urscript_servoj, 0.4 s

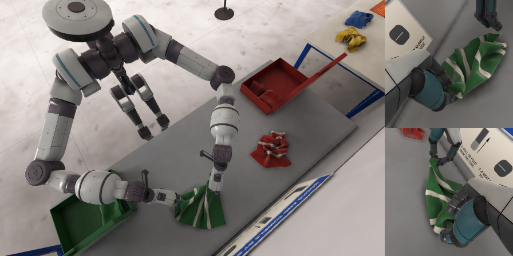R joints 86 50 -74 99 69 -52 9, 764 -163 938, 0 0 -100, 76 65 0, 39, tips 22 28 153, 30 88 155, 6 88 154. L joints 87 33 -71 81 69 -55 0, 849 70 927, 0 1 -100, -72 69 1, 0, tips 22 -50 152, 30 -73 153, 6 -69 154. Torso joints 499. Base. Camera 942 -53 1988, -38 20 -90, 58 81 -7
servoj([1.4989, 0.8666, -1.2941, 1.7215, 1.2039, -0.9103, 0.1488]) # right
rq_move(171) # right
set_thumb([0.022, 0.028, 0.153]) # right
set_index([0.030, 0.088, 0.155]) # right
set_middle([0.006, 0.088, 0.154]) # right
servoj([1.5121, 0.5823, -1.2421, 1.4154, 1.2071, -0.9655, 0.0072]) # left
rq_move(255) # left
set_thumb([0.022, -0.050, 0.152]) # left
set_index([0.030, -0.073, 0.153]) # left
set_middle([0.006, -0.069, 0.154]) # left
set_torso([0.499])
set_base([0.000, 0.000, 0.0000])

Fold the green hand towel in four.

servoj([1.4802, 0.7773, -1.3084, 1.5946, 1.3505, -0.8633, -0.1410]) # right
rq_move(170) # right
set_middle([0.006, 0.087, 0.154]) # right
servoj([1.5107, 0.5820, -1.2423, 1.4141, 1.2082, -0.9646, 0.0059]) # left
set_thumb([0.025, -0.076, 0.140]) # left
set_index([0.029, -0.057, 0.147]) # left
set_middle([0.007, -0.059, 0.149]) # left
set_base([0.000, 0.000, 0.0001])
